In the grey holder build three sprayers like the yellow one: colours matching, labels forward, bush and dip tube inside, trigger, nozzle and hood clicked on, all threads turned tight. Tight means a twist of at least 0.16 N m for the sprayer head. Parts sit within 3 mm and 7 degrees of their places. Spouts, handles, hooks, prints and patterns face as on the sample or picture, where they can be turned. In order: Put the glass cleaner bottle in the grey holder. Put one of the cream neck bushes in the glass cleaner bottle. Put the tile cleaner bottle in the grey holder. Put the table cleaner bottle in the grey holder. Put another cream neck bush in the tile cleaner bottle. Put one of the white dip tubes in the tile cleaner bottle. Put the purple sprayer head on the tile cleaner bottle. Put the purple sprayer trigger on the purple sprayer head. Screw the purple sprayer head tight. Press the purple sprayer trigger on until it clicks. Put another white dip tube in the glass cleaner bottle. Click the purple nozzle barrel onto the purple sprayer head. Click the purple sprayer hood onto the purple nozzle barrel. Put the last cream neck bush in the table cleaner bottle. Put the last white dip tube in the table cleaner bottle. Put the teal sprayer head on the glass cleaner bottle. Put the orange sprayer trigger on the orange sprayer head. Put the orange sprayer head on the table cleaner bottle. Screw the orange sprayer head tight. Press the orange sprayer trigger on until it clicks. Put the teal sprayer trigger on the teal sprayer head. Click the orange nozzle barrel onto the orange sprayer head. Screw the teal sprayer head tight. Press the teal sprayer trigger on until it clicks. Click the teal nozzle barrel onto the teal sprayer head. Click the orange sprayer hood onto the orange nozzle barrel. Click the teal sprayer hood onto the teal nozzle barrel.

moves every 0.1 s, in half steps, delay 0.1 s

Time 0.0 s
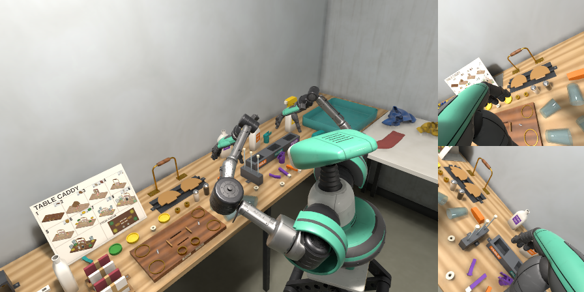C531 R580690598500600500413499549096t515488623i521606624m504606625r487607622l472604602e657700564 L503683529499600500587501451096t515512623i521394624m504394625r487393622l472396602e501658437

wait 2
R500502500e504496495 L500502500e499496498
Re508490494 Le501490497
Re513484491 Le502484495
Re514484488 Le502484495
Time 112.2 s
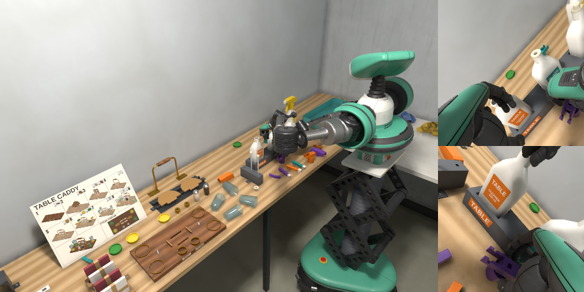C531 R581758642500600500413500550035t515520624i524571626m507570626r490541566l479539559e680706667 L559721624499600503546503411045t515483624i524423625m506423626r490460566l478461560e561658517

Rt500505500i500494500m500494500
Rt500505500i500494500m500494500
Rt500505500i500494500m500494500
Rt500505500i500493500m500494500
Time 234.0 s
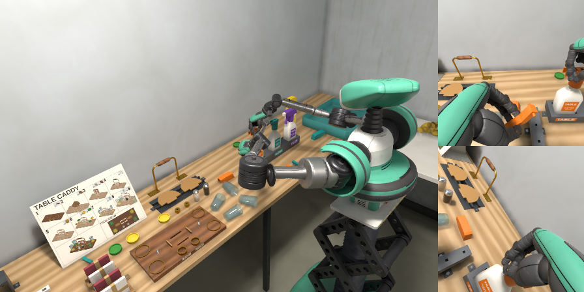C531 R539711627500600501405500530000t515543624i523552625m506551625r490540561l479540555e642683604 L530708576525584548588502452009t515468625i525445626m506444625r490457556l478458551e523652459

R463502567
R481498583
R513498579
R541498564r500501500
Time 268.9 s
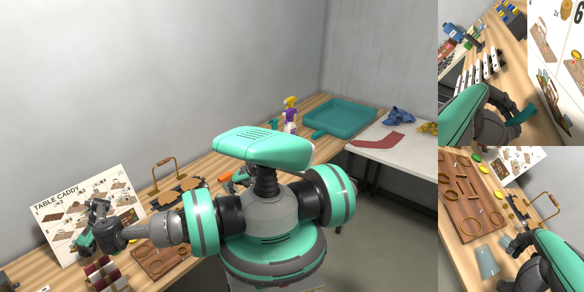C531 R514731527502600507405500533045t515517625i524577626m507577625r490540566l478539559e614702493 L352753477503600497575500566009t515467624i524442625m507444625r491459557l479460552e405678420

L568438550500568500500
L567438553502568499500
L564442552502568499500r500498499l500499500
L564448552502568499500
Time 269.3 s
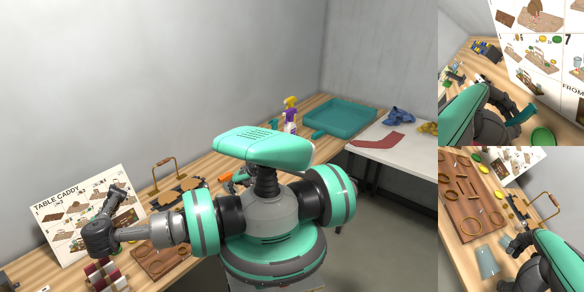C531 R514732527502600507405500532045t515517625i524577626m507577625r490540566l478539559e614702493 L366740488500600496597501523009t515467624i524442625m507444625r490458557l478459551e404671412

L566454551502568499500
L566462551502568499500
L564472552502568499500
L564478552504566498500
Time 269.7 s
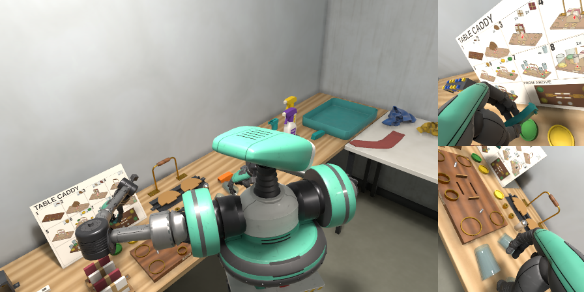C531 R514731527502600507405500532045t515517625i524577626m507577625r490540566l478539559e614702493 L380731498498600497596501473009t515467624i524442625m507444625r490457556l478458551e403667408

L567486553504566498500
L567492553501568497500
L567500553501568497500
L566506555504568498500
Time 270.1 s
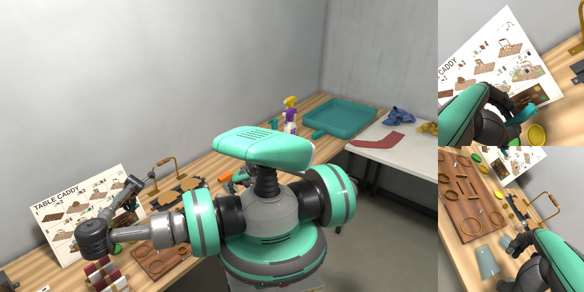C531 R514731527502600507405500532045t515517625i524577626m507577625r490540566l478539559e614702493 L393729510497600499572501431009t515467624i524442625m507444625r490457556l478458551e403667409

L568512554502568499500
L567514553501566497500e500514530
L563514550501564497500
L557510547501558497500
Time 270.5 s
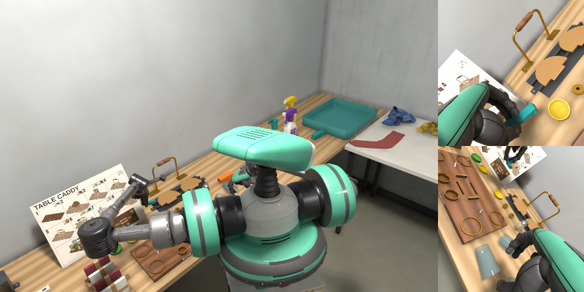C531 R514731527502600507405500533045t515517625i524577626m507577625r490540566l478539559e614702493 L408731521498600500531501405009t515467624i524442625m507444625r490457556l478458551e404671415

L544510535501546497500
L529506525502532499500
L516504512
L505500504500504500500
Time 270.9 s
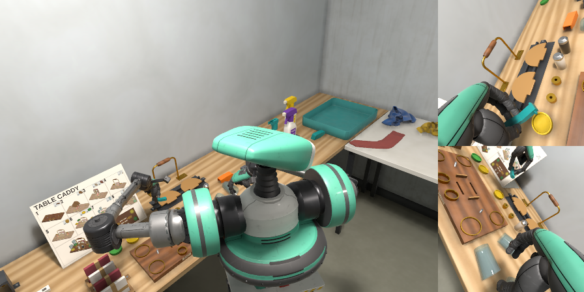C531 R514732527502600507405500533045t515517625i524577626m507577625r490540566l478539559e614702493 L416733528499600501501501400009t516467624i524442625m507444625r490457556l478458551e404674420

hold
hold
hold
B501498501
B503493503
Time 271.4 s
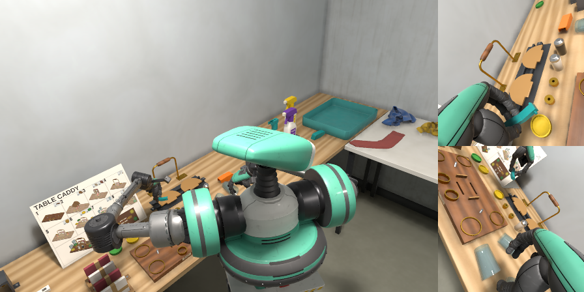C531 R514732527502600507405500532045t515517625i524577626m507577625r490540566l478539559e615702493 L416733529499600501501501400009t516467624i524442625m507444625r490457556l478458551e404674421

L502500499 B505486506
L505500502500500500500 B507480508
B509475510
B511469512
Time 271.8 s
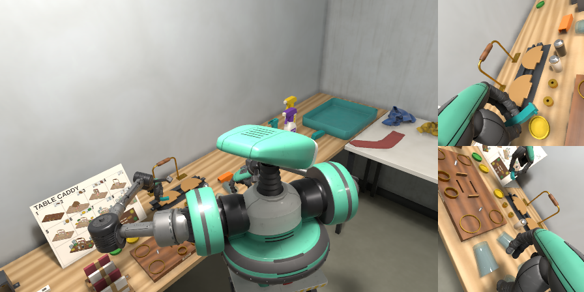C531 R517731530502600507405500531045t515517625i524577626m507577625r490540566l478539559e620702499 L420733530499600501503501400009t516467624i524442625m507444625r490457556l478458551e411674422

B513464515
B515460517
B517455518
L501498502 B519450520
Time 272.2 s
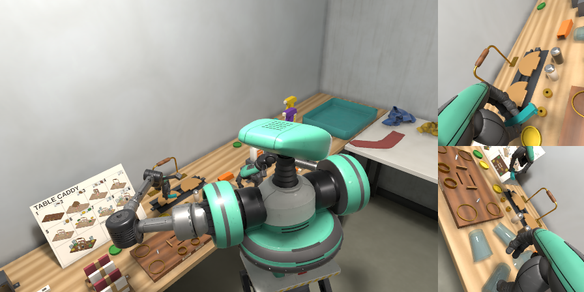C531 R526731539502600507404500526045t515517625i524577626m507577625r490540566l478539559e631702513 L429733534499600501507501400009t516467624i524442625m507444625r490457556l478458551e426674426

B521447522
B522443524
B523440525
B524437526
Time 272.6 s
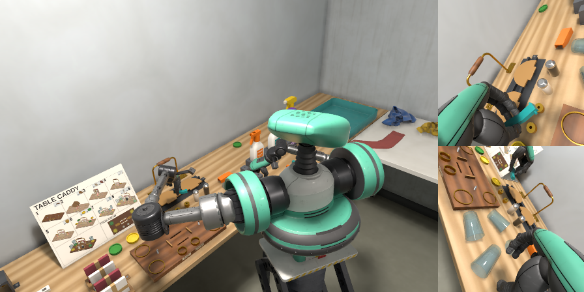C531 R539731552501600507402500520045t515517625i524577626m507577625r490540566l478539559e645702534 L442733541499600501514501401009t516467624i524442625m507444625r490457556l478458551e447674433

B525435526
B526432527
B527431529
B527430529
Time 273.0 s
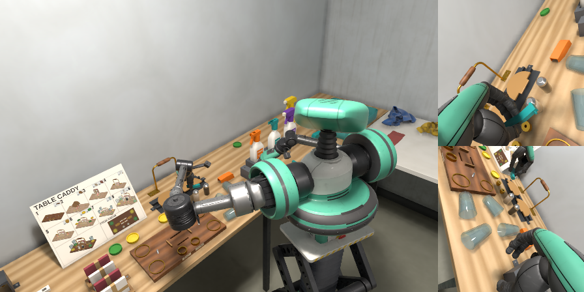C531 R555731572500600507401500511045t515517625i524577626m507577625r490540566l478539559e660702560 L459733552499600501523501403009t516467624i524442625m507444625r490457556l478458551e471674444

B527429529
Lt503483494i498507498 B527429529
B527430529
B527430529
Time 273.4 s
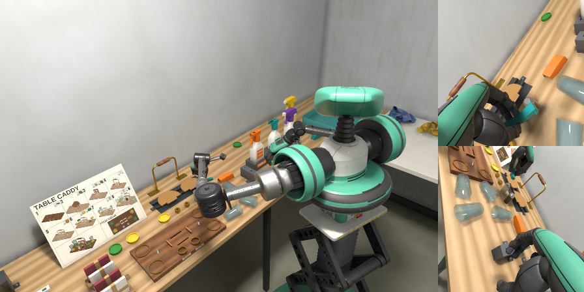C531 R567731589500600507400500504045t515517625i524577626m507577625r490540566l478539559e674702589 L473733562499600501530501405009t516467624i524442625m507444625r490457556l478458551e496674457

B527431528
B526433528
B525436526
B524438526
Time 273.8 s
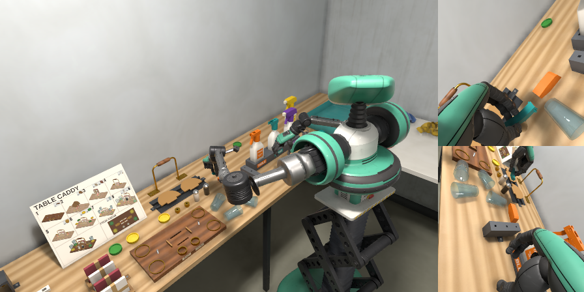C531 R579732612499600507400499494045t515517625i524577626m507577625r490540566l478539559e685702617 L488733576499600501539501408009t517466624i523441626m507444625r490457556l478458551e518674471

Lt501484495i499508497 B522441524
B521445523
B520448521
B518452520
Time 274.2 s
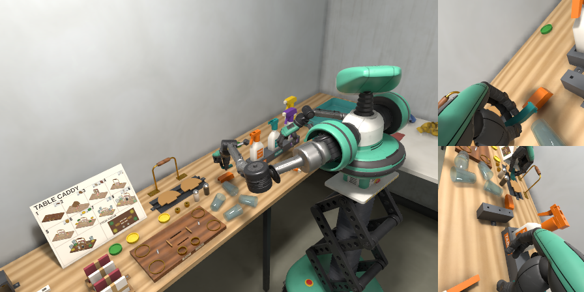C531 R586731627499600507401499488045t515517625i524577626m507577625r490540566l478539559e692702642 L498733585498600501544501410009t516467624i524442625m507444625r490457556l478458551e535674484

B516457518
B514462515
B512467513
B510472512
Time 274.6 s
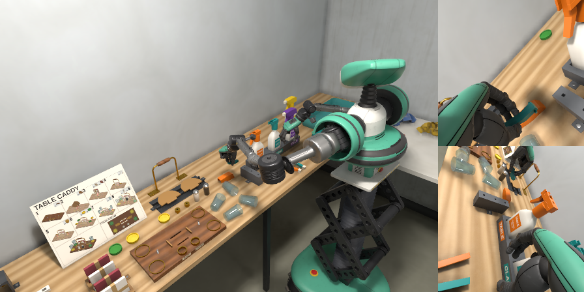C531 R591732640498600507401499483045t515517625i524577626m507577625r490540566l478539559e697702659 L505733594498600500549501413009t516467624i524442625m507444625r490457556l478458551e547674494

B508477510
B506483507
B504489504
B502494502
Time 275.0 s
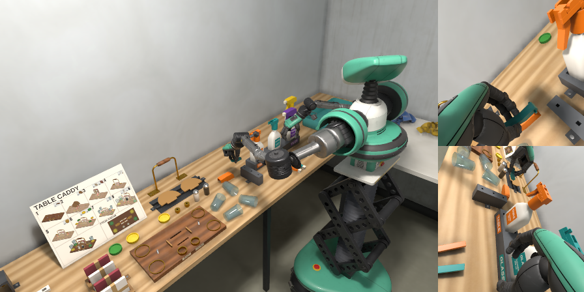C531 R594732647498600507402499481045t515517625i524577626m507577625r490540566l478539559e698702667 L509733599498600500551501414009t516467624i524442625m507444625r490457556l478458551e552674499

hold
hold
hold
hold
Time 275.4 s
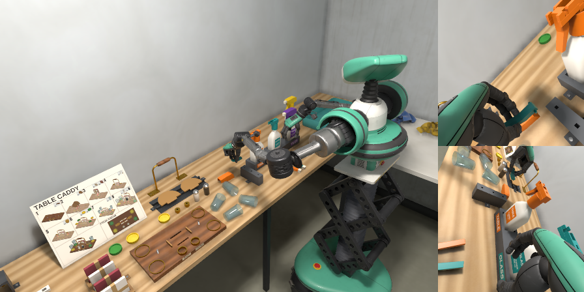C531 R594731647498600507402500481045t515517625i524577626m507577625r490540566l478539559e698702667 L509733598499600501551501414009t516467624i524442625m507444625r490457556l478458551e553674499

Lt500484494
hold
hold
hold
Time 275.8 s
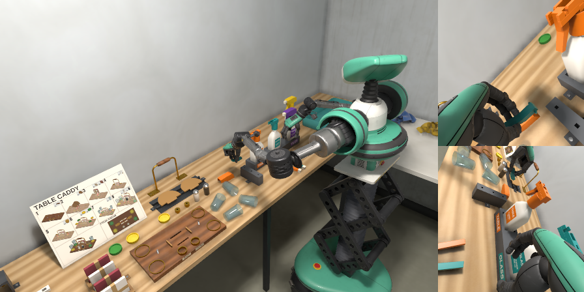C531 R594732647498600507402500481045t515517625i524577626m507577625r490540566l478539559e698702667 L509733599499600500551501414009t516467624i524442625m507444625r490457556l478458551e553674499

R498510488500488500500
R495524473503476501500
R492538456503462501500
R490548444503450501500
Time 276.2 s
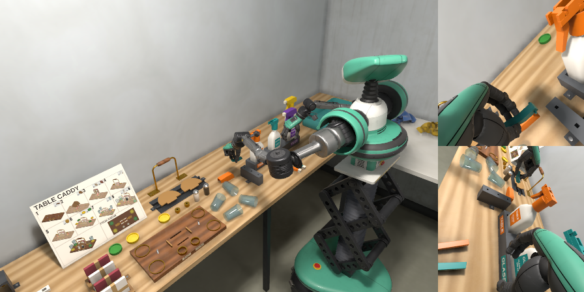C531 R593735643497600508405500469045t515517625i524577626m507577625r490540566l478539559e697704666 L509733599499600500551501414009t516467624i524442625m507444625r490457556l478458551e553674499

R487556434504440503500
R486558432504438503500
R486556435504442503500
R488550443502446504500
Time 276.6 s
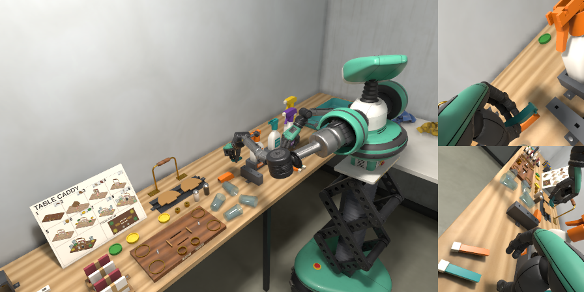C531 R590747630493599509426501433045t515517625i524577626m507577625r490540566l478539559e689707663 L509733599499600500551501414009t516467624i524442625m507444625r490457556l478458551e553674499

R492538456502458504500
R496524471502472504500
R498512483501486502500
hold
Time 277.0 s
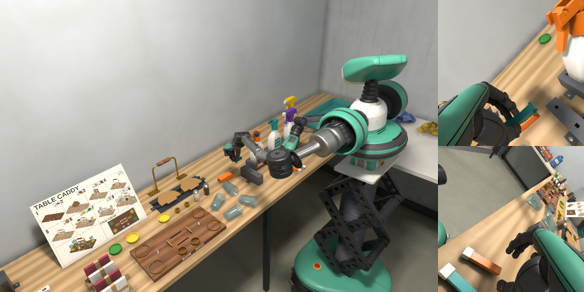C531 R588754621489599508447501415045t515517625i524577626m507577625r490540566l478539559e684709661 L509733599499600500551501414009t516467624i524442625m507444625r490457556l478458551e553674499

hold
hold
hold
R499514503t500505500i500497500m500497500
R497530504t500510500i500491500m500491500
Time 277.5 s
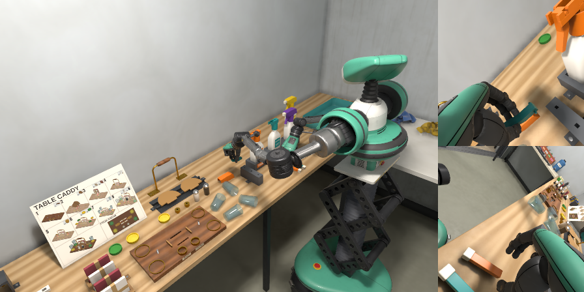C531 R588756621489599508447501415042t515519625i524576626m507576625r490540566l478539559e684709660 L509733599499600501551501414009t516467624i524442625m507444625r490457556l478458551e553674499

R496540502t500513500i500487500m500488500
R496540502502502499500t500512500i500487500m500488500
R497536504t500506500i500493500m500494500
R498528501500500500500t500509497i499495498m500495498r500500499l501500499
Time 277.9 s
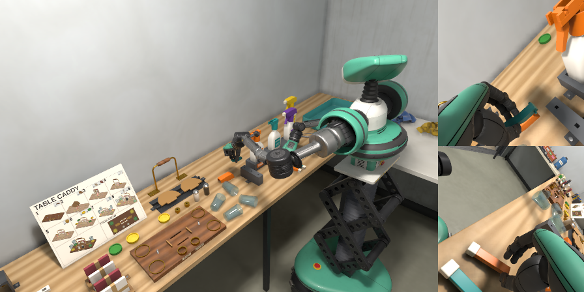C531 R587764622490599508447501416017t515531625i524562626m507563626r490540566l478539559e684712658 L509733599499600500551501414009t516467624i524442625m507444625r490457556l478458551e553674499

R498514501t500501500i500497500m500497500r500501500l501500500
R500504500t500502499i500498499m500498499r500501500
Rt501514496i499491498m499493498r500500498l500500499
Rt503528488i498486495m499488494r500500497l500500497
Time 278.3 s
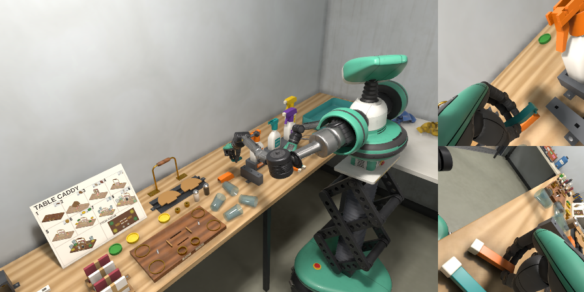C531 R587766622490599508447501415012t515534624i523560625m506561625r490541566l479539559e684712658 L509733599499600501551501414009t516467624i524442625m507444625r490457556l478458551e553674499

Rt504533484i497484493m499485492
Rt504531485i497484493r500500497l501500497
Rt504531485i497482493m499484493r500500497
Rl501501498
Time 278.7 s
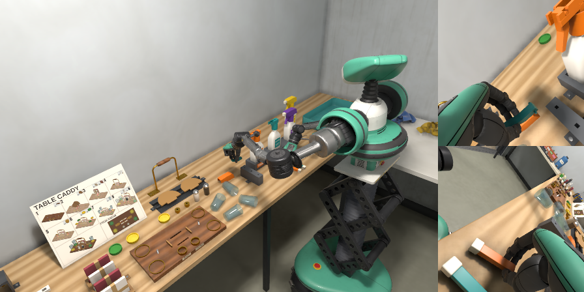C531 R587766622490599508447501415009t515536623i523560625m506560624r490540562l479539555e684712658 L509733599499600500551501414009t516467624i524442625m507444625r490457556l478458551e553674499

R500496500r500500497l500500498
R498478501500502500500
R495454503500506500500t504528487i498484493m499486493r500501497l500500498
R484426504499522498500t504525489i498485494m499487494l500501498
